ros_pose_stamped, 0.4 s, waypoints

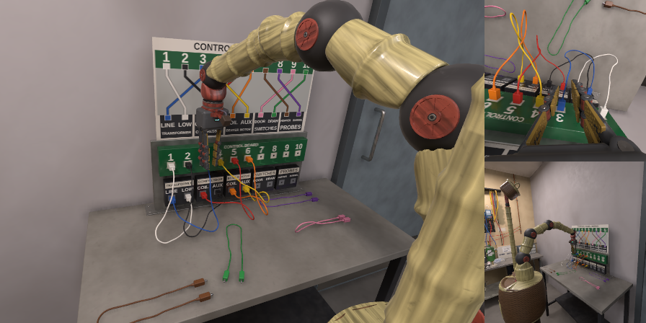R 723 213 236, 3 1 -100, -36 93 -1, 28. Base. Camera -116 371 612, 87 -28 -40, -27 -96 8
pose: {position: {x: 0.7233, y: 0.2127, z: 0.2355}, orientation: {x: -0.184, y: 0.983, z: 0.001, w: 0.017}}
gripper: {position: 0.0277}
base: {forward: 0.0000, left: 0.0000, turn_left: 0.000}

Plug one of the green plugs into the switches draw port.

pose: {position: {x: 0.6626, y: 0.2021, z: 0.2128}, orientation: {x: -0.432, y: 0.901, z: 0.010, w: 0.031}}
gripper: {position: 0.0237}
base: {forward: 0.0002, left: 0.0000, turn_left: 0.000}
